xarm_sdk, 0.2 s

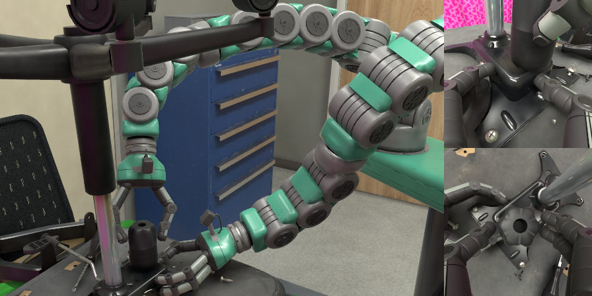R 820 -69 838, 17 49 -86, 99 -11 13, 56, tips 0 -37 146, 12 36 147, -12 36 147. L 793 -46 763, 95 -13 -29, -14 -99 0, 52, tips 0 29 145, 12 -37 146, -12 -45 146. Camera 1036 697 1281, -42 -85 -33, -90 44 1
right.set_servo_cartesian([819.6, -68.5, 837.8, 171.1, -30.0, 88.3])
right.set_gripper_position(379)
right.move_thumb(0.0, -37.1, 145.8)
right.move_index(11.5, 36.3, 147.1)
right.move_middle(-11.5, 36.1, 146.6)
left.set_servo_cartesian([793.0, -45.6, 762.7, 179.5, -73.1, -7.6])
left.set_gripper_position(354)
left.move_thumb(0.0, 28.6, 144.6)
left.move_index(11.5, -36.7, 146.5)
left.move_middle(-11.5, -45.2, 146.4)

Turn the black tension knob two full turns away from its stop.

right.set_servo_cartesian([820.0, -68.0, 837.4, 171.2, -29.8, 88.1])
right.set_gripper_position(381)
right.move_index(11.5, 36.6, 147.1)
right.move_middle(-11.5, 36.9, 146.6)
left.set_servo_cartesian([794.4, -47.3, 762.9, 179.4, -73.2, -7.9])
left.set_gripper_position(255)
left.move_thumb(0.0, 26.3, 143.8)
left.move_index(11.5, -31.2, 146.3)
left.move_middle(-11.5, -38.6, 146.4)
